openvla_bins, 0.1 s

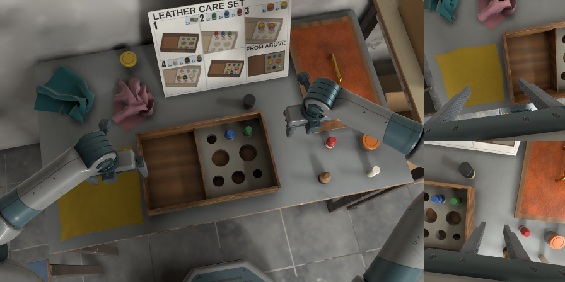R 257 -30 1217, -2 29 96, 99 -15 6, 48. L -257 99 1150, -1 30 95, 99 -16 6, 128. Base. Camera 1264, 1 -30 -95

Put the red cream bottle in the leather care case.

146 129 128 128 128 128 97 128 128 128 128 128 128 255 128 128 128
